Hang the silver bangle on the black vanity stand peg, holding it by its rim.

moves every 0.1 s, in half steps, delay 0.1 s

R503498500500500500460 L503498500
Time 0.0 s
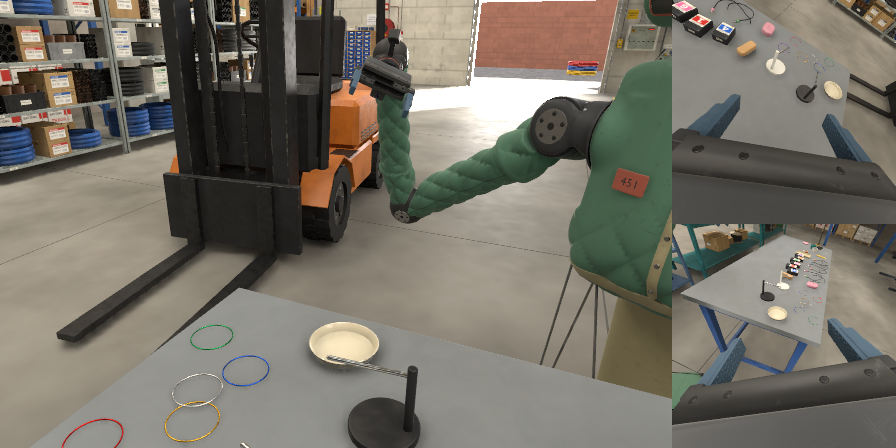C522 R524538505482537409408461502110e559629605 L576552317419555520514486598110e701617298

R496504490501502499460
R485514473503508494460
R470526451506514492460
R459536434509518489460
R452542424509522486475
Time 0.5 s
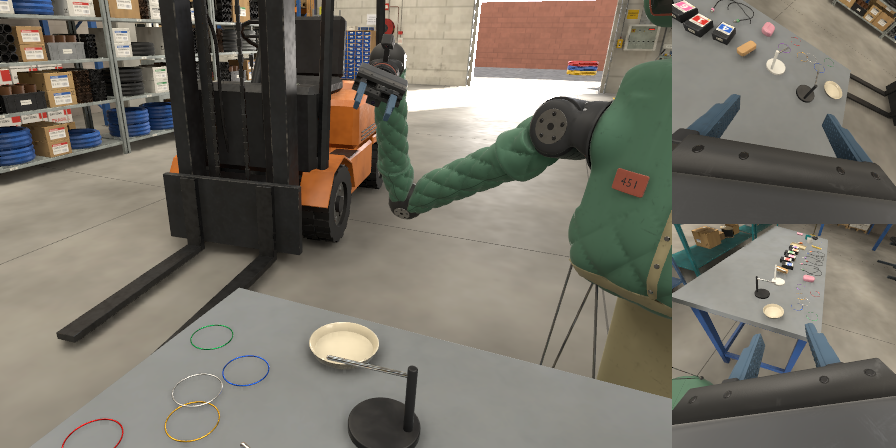C522 R517543495477542412406467509035e557623608 L576552317419555520514486598110e702617298

R449544418510524485500
R452542421510522485500
R451542420509522486500e446424499
R455538427509522489500e446418496
R459534434509520489500e449414499
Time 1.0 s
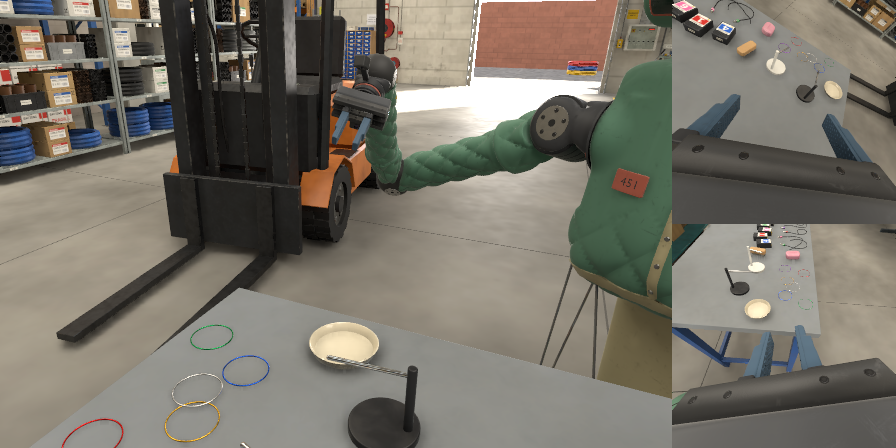C522 R503556473466554423406479526030e545602612 L576552317419555520514486598110e702617298

R464528446506516489500e450454471
R462532443507518487500e438506429
R456536431507520487500e430532398
R455536424509520486500e432540385
R454540420509522486500e435540377
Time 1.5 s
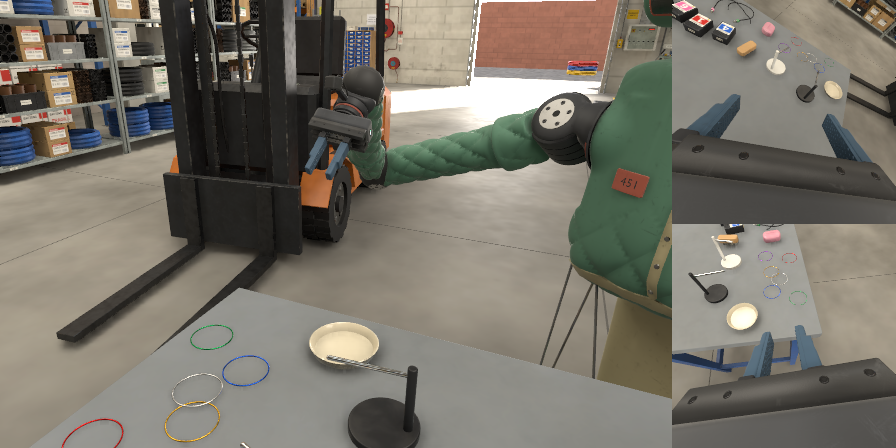C522 R492565457462563432409487539030e533599601 L576552317419555520514486598110e702617298

R454538423510522487500e443532380
R454540423512522486500
R454540423510522485500
R452542421510524485500
R454540423510524487500
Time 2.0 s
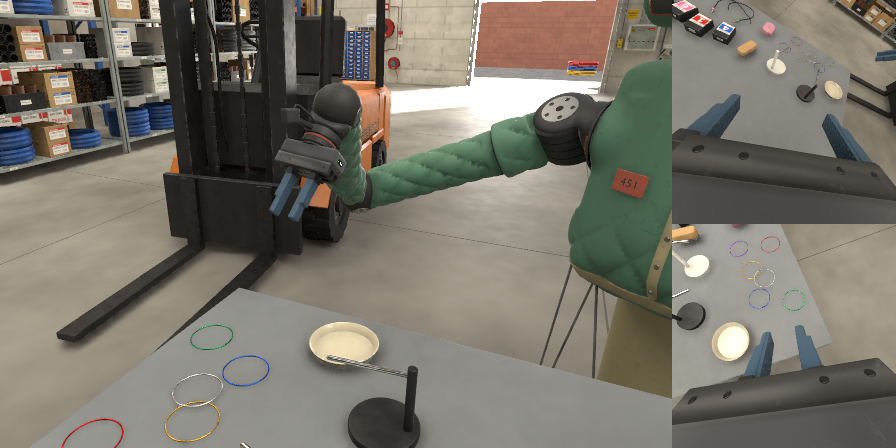C522 R477578433459576449419495558030e517607564 L576552316419555520514485598110e702617298

R452542421509522486500
R452544424509522486500
R453544425509522486500
R453546425510522485500
R455546427510522485500
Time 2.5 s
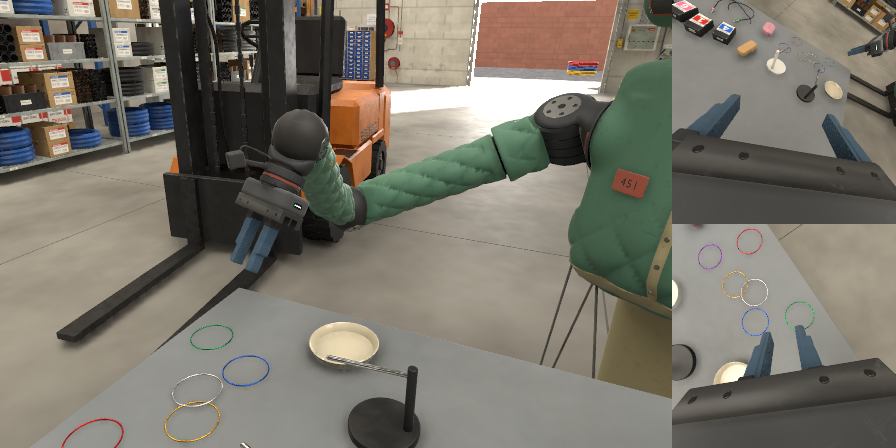C522 R464591411462586465432500573030e510608536 L576552316419555520514485598110e702617298

R455548427509524486500e497504392
R455552427509524486500e499502390
R459552434509522486500e495484408
R464550446509518489500e490468432
R471542458506516492500e494476442
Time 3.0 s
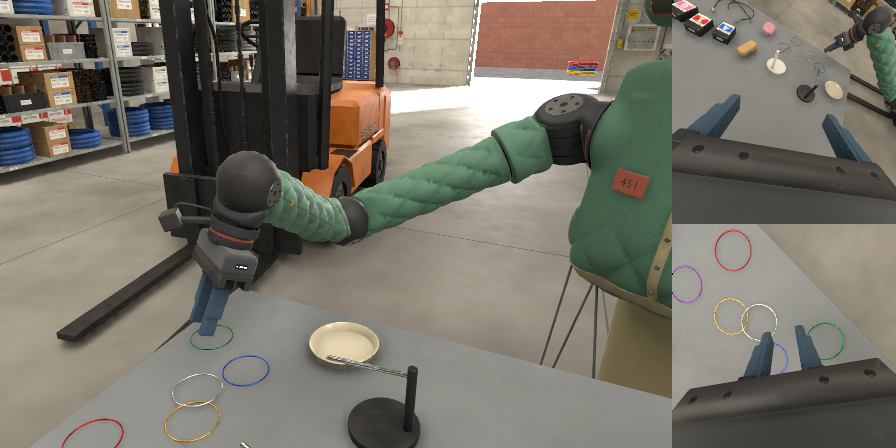C522 R452606392468593481448500585030e508604512 L576552316419555520514485598110e702617298

R481534474504512493500
R492520486502506496500
hold
R500498503
hold
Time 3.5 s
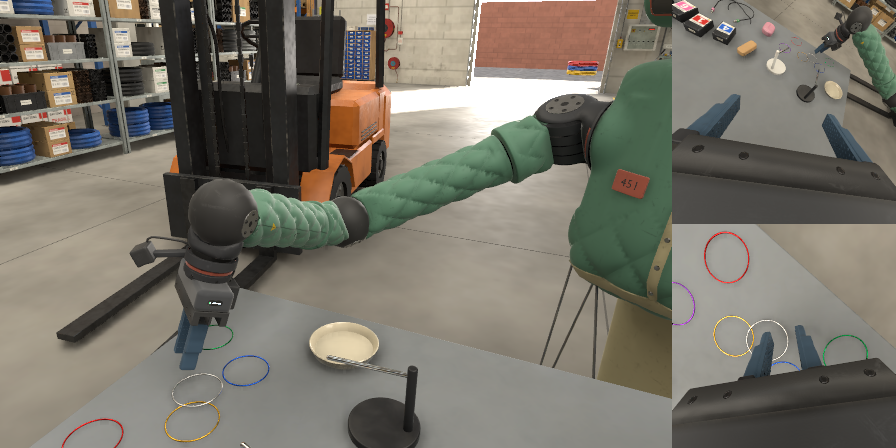C522 R450611388471594484453500588030e508604507 L576552316419555520514485598110e702617298

hold
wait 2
R501496504
hold
R500496506
hold
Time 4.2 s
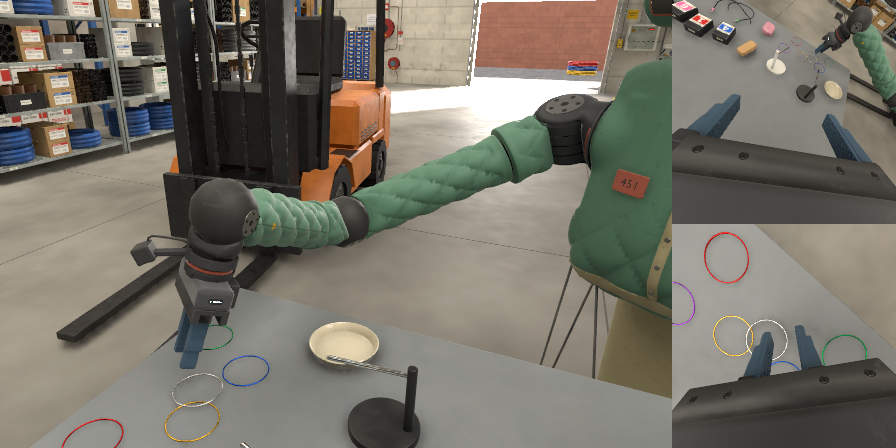C522 R450611388470594484453500588030e508604507 L576552316419555520514485598110e702617298

hold
R501506501
R501516501
R501524501
R501524501
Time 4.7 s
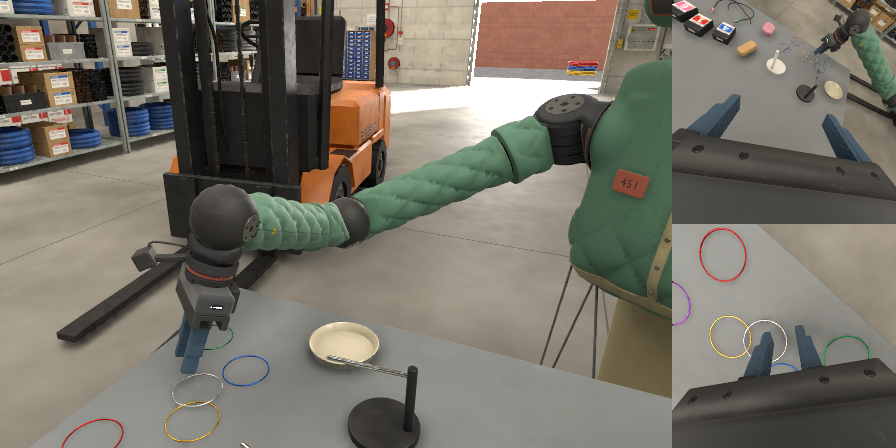C522 R450614388470594484453500588030e509605508 L576552316419555520514485598110e702617298

R501520504
R501512504
R501508501
R501504501
hold
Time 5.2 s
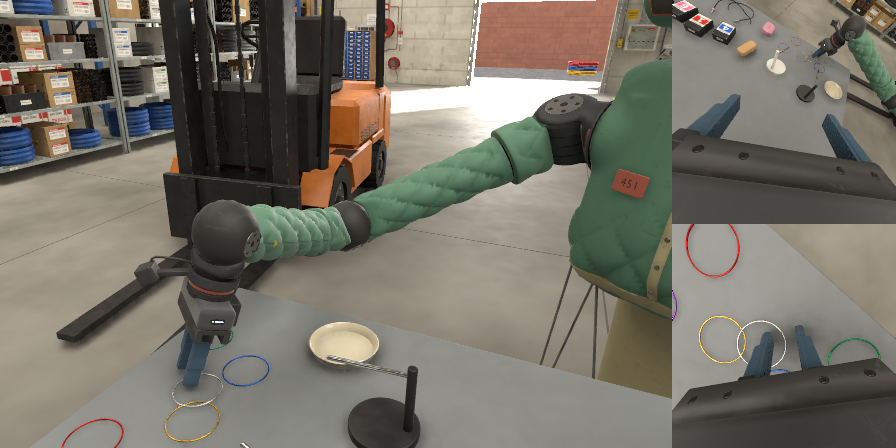C522 R450618388470594484453500588030e510607508 L576552316419555520514485598110e702617298

R500500503500500500470
hold
hold
hold
hold
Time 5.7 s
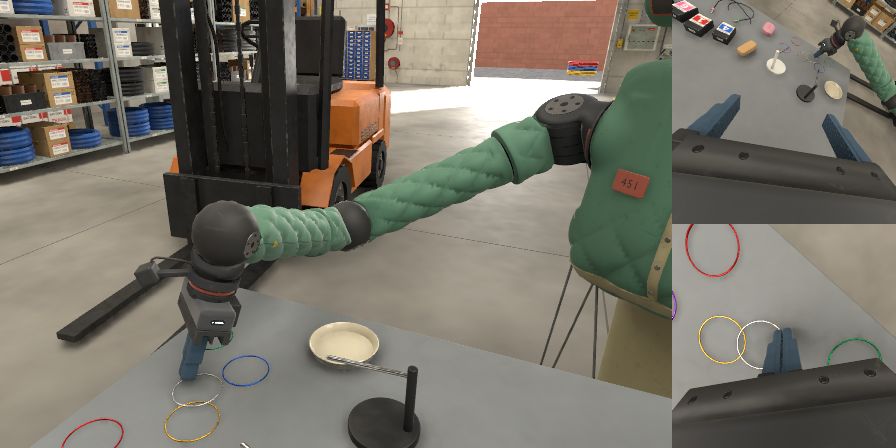C522 R450618388470594484453500588000e510607508 L576552316419555520514485598110e702617298

hold
R503488503500502497500
R506476503500504492500
R513466502499508484500
R518464502499512476500
R525464501499514470500e496478465
R531468501498514469500e492470477
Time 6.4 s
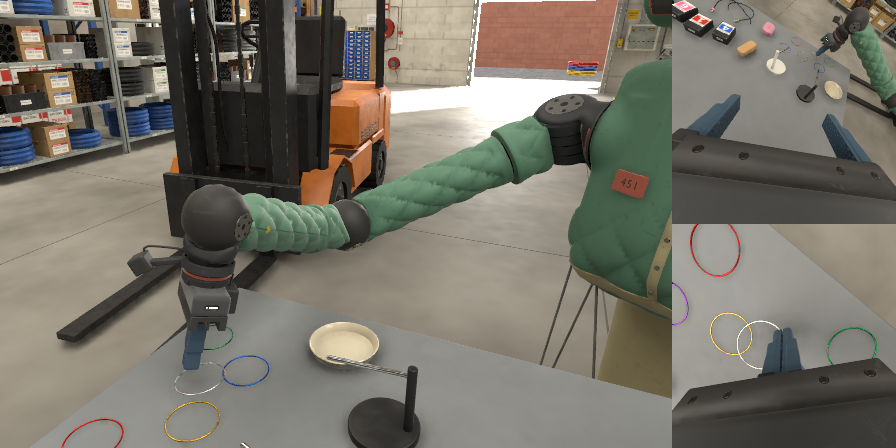C522 R453612388483598485460507591000e509603504 L576552316419555520514485598110e702617298

R537470501498514466500e489466483
R540472501499516467500e490468484
R544474500499516467500e493474487
R545476498498514466500e493476490
R545482498499514467500e496484493
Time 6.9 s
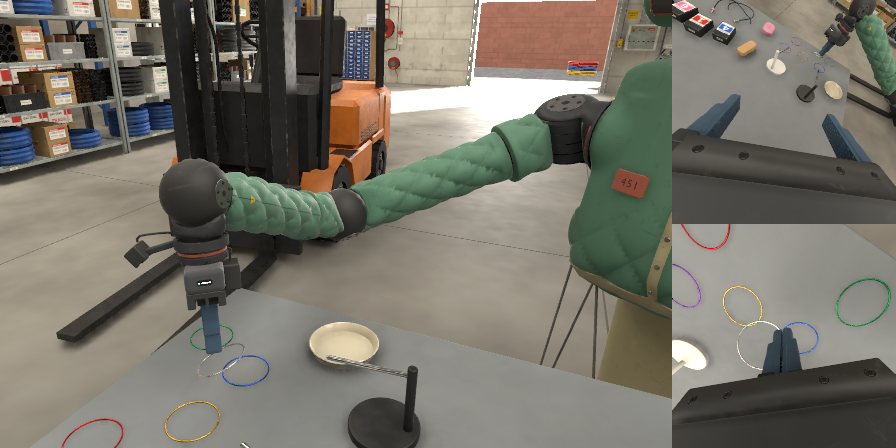C522 R463605387511598485477518596000e506596503 L576552316419555520514485598110e702617298

R548482498499516467500e496486496
R551482495498516466500e497488500
R551484495496516467500e497492500
R551486495496514467500e499496501
R552490494498514466500e500498503
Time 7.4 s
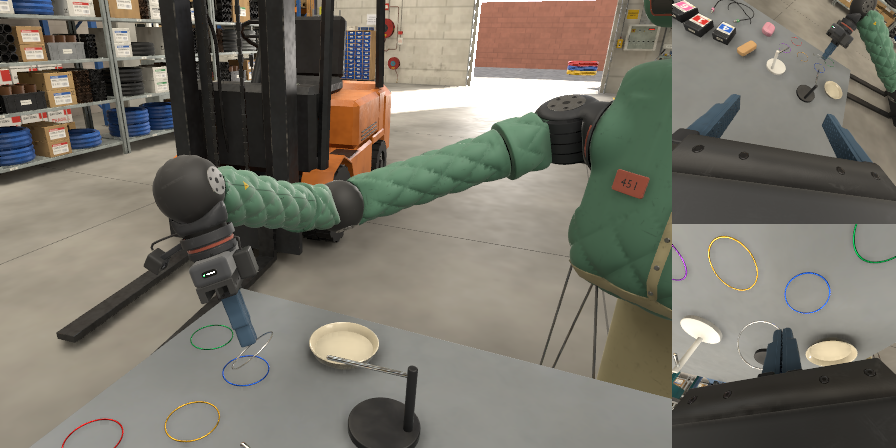C522 R476601385537590479497523597000e505593506 L576552316419555520514485598110e702617298

R552492494498514466500e500500506
R551492493498516469500e500504506
R551494493498516469500e504518502
R545496492498512472500
R537498495498510477500
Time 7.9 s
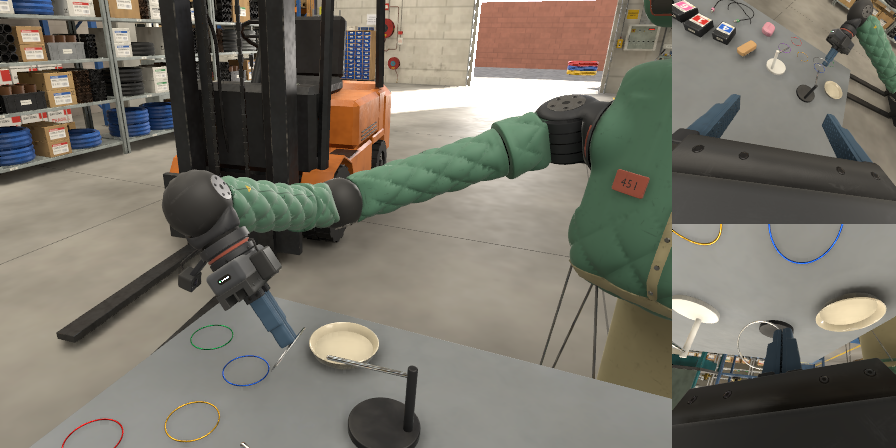C522 R490600383559576471518522596000e505596510 L576552316419555520514485598110e702617298

R526498495499508484500
R514500500499504490500
hold
hold
hold
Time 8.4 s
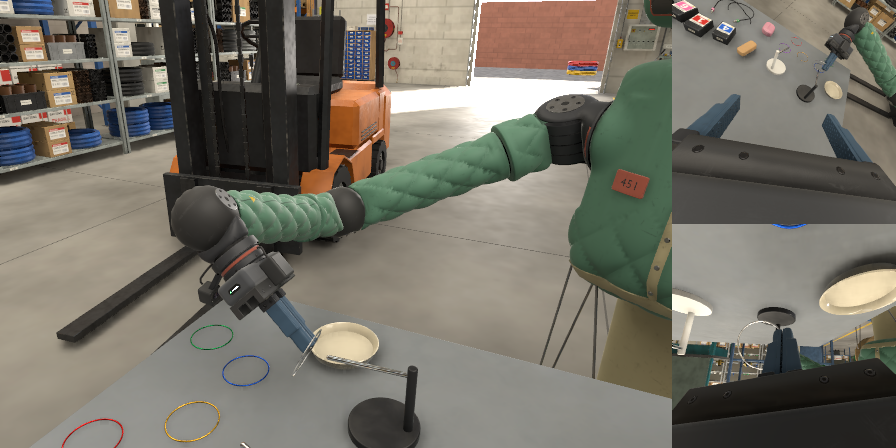C522 R495600382565569468524521595000e506599511 L576552316419555520514485598110e702617298

R514496497
R528496492
R543500487
R553502486
R553508486
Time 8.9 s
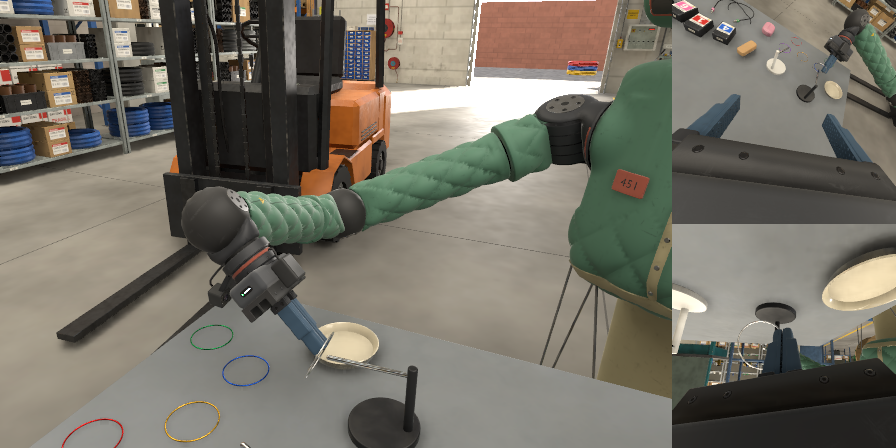C522 R501600379565569468524521595000e507601510 L576552316419555520514485598110e702617298

R544514488
R530518494
R517518498
R508514500
R503508503
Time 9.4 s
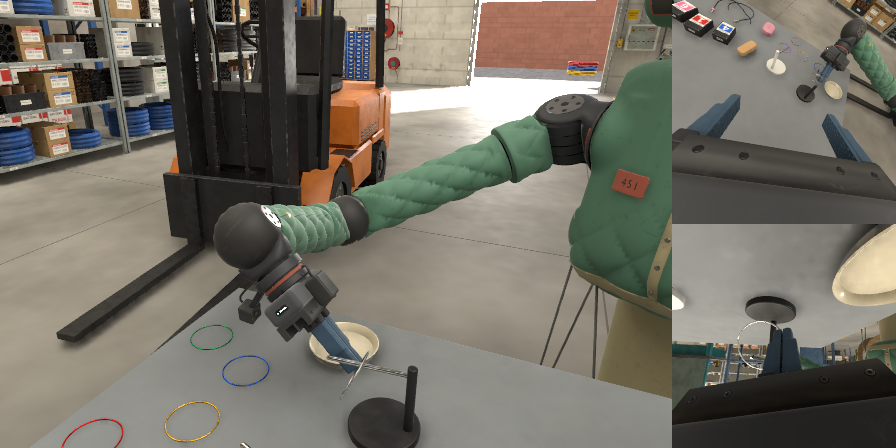C522 R510605376565569468524521595000e508604510 L576552316419555520514485598110e702617298

R500502503
hold
hold
hold
R501496504500500500518
hold
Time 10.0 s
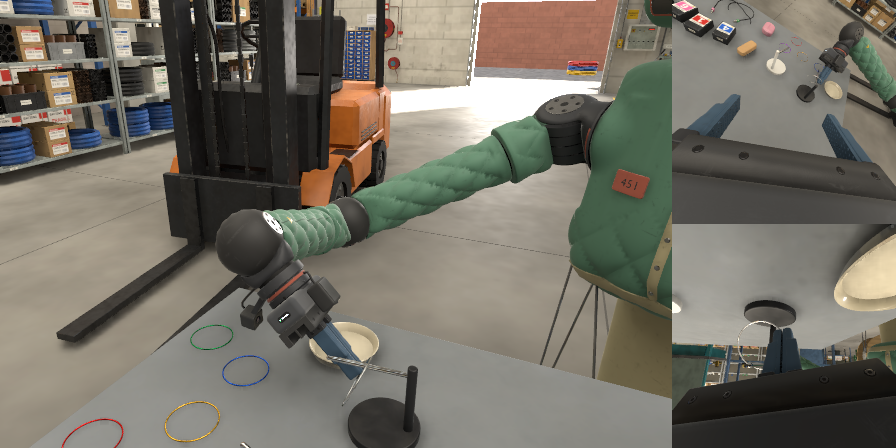C522 R510606376565569468524521595000e509605510 L576552316419555520514485598110e702617298

hold
hold
R496492504
R489484508
R481470512501500504500
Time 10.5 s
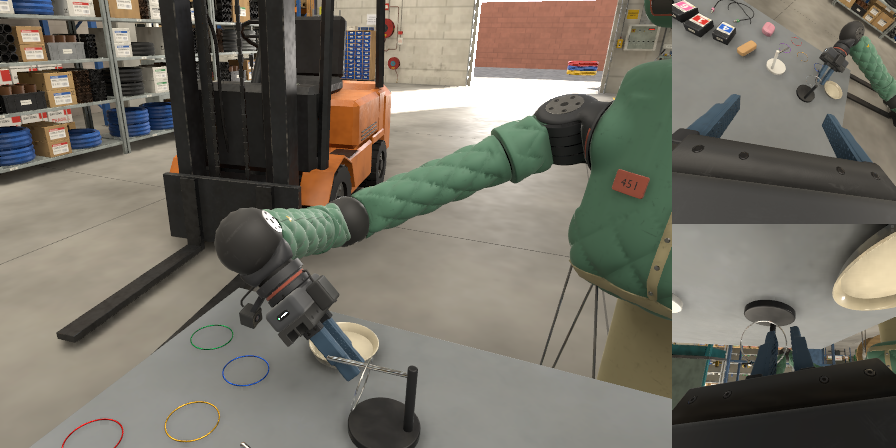C522 R509605377565569468524521595019e508604510 L576552316419555520514485598110e702617298

R476456515505500511500
R470440518510500519500
R468428519512500524500
R470420518514500529540
R474422516512500527540
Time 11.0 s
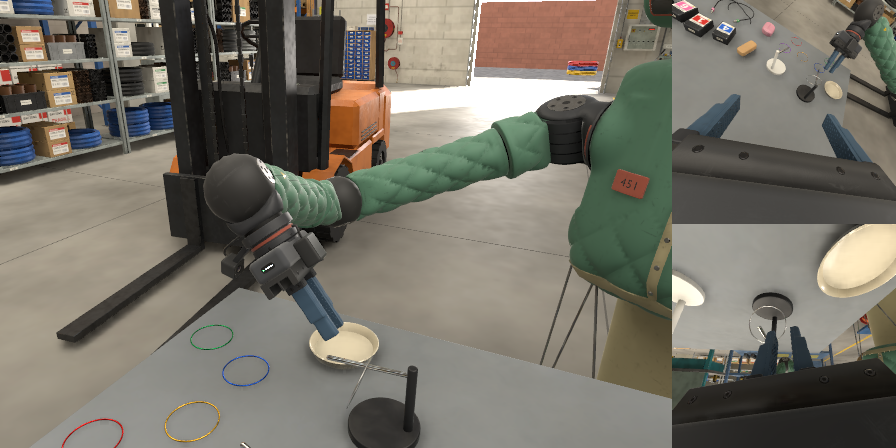C522 R501589381551582475521516596019e503588509 L576552316419555520514485598110e702617298

R480432514511500523540e483420488
R486450511508500517540e486426491
R491468508504500510540e493458490
R497486503501500504540e499486487
R501496501500500500540
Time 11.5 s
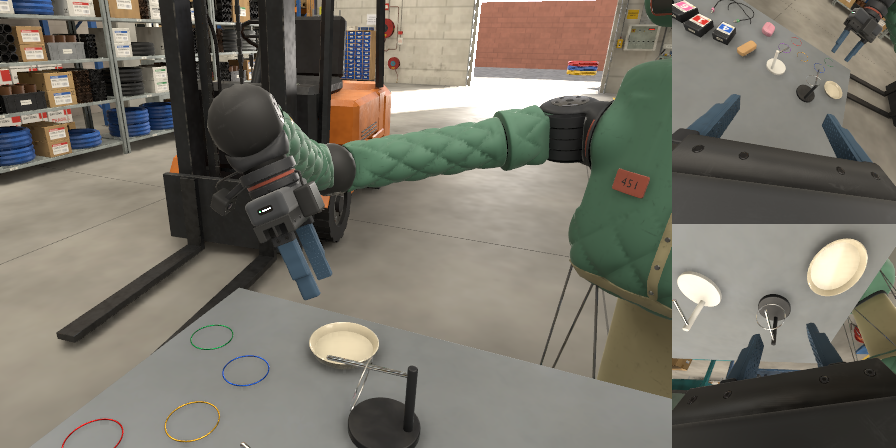C522 R497578383540590480519513597067e500573509 L577552316419555520514485598110e702617298

R501496501500500500540
R501496504500500500522
hold
hold
R501498501
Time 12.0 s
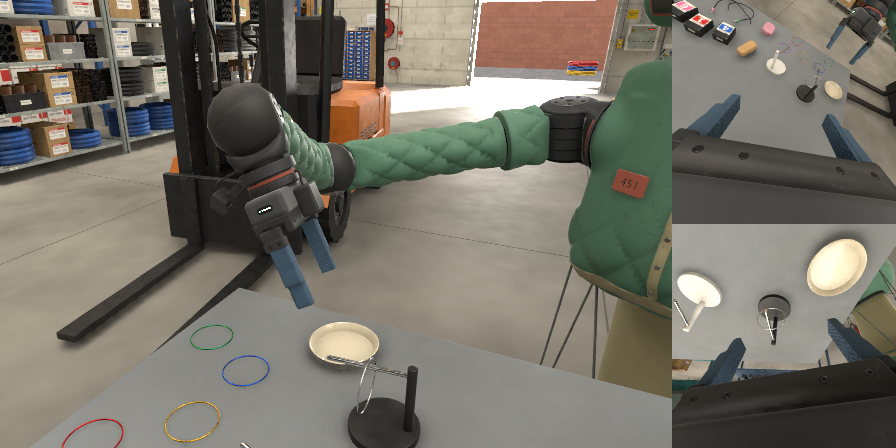C522 R497578383540590481519513597110e500573509 L576552316419555520514485598110e702617298

hold
hold
hold
hold
hold
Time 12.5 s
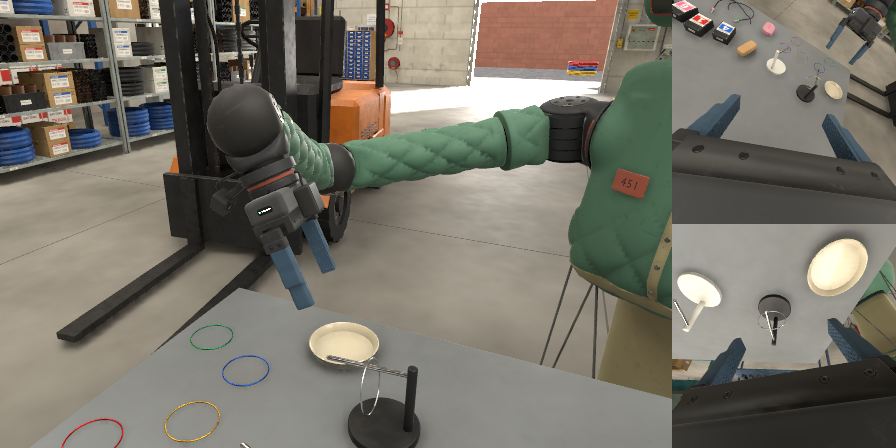C522 R497578383540590481519513597110e500573509 L576552316419555520514485598110e702617298

hold
hold
hold
hold
hold
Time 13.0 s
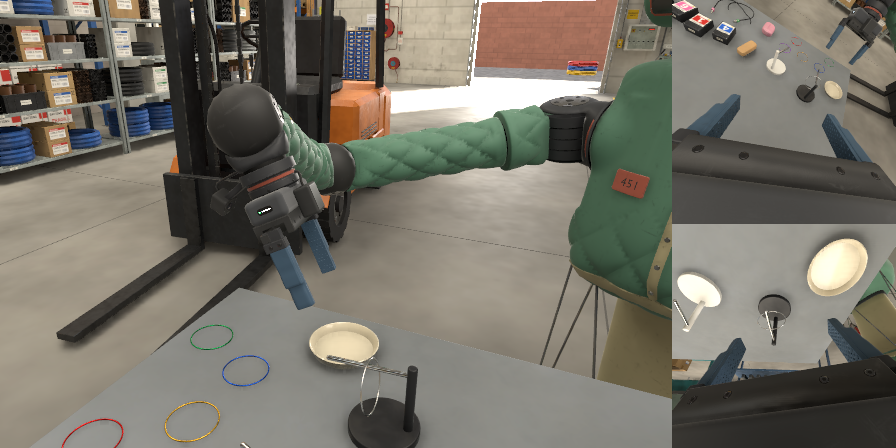C522 R497578383540590481519513597110e500573509 L576552316419555520514485598110e702617298

hold
hold
hold
hold
hold
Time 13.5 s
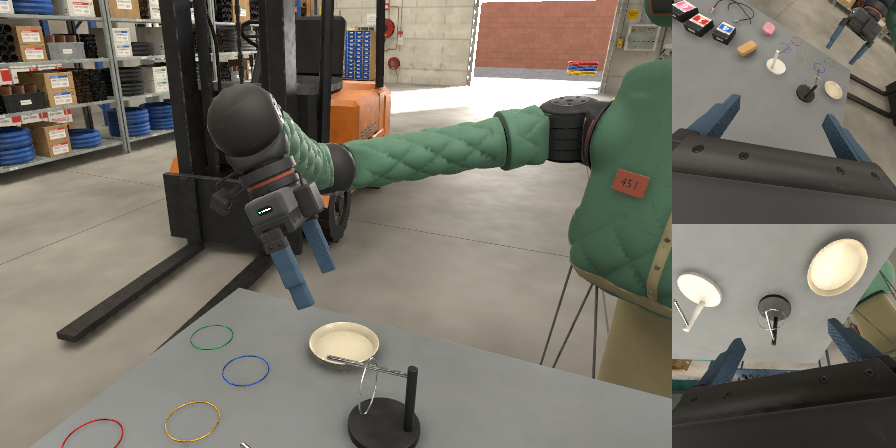C522 R497578383540590481519513597110e500573509 L576552316419555520514485598110e702617298

hold
hold
hold
hold
hold
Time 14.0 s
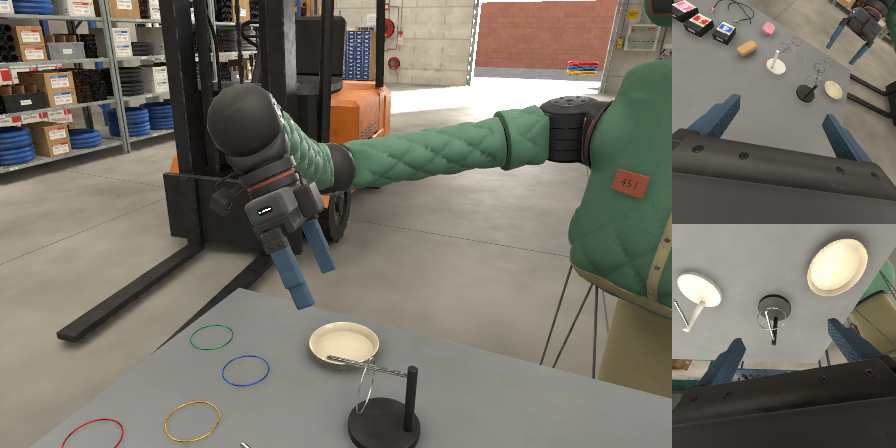C522 R497578383540590481519513597110e500573509 L576552316419555520514485598110e702617298

hold
hold
hold
hold
hold
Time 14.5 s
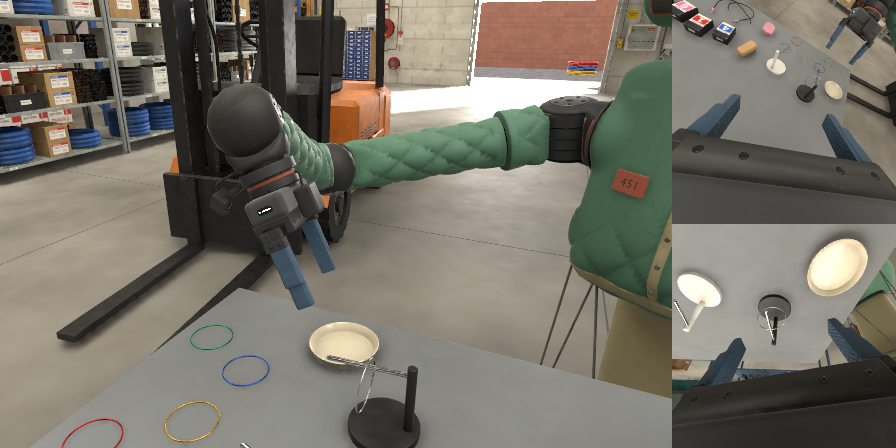C522 R497578383540590481519513597110e500573509 L576552316419555520514485598110e702617298

hold
hold
hold
hold
hold
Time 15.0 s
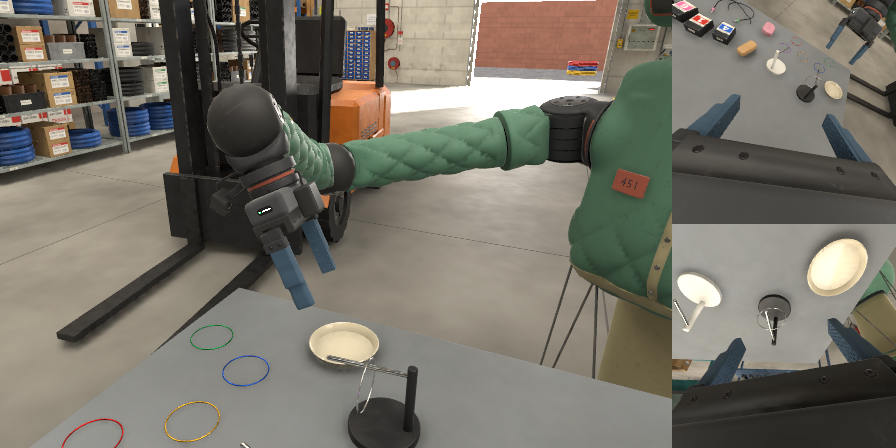C522 R497578383540590481519513597110e500573509 L576552316419555520514485598110e702617298

hold
hold
hold
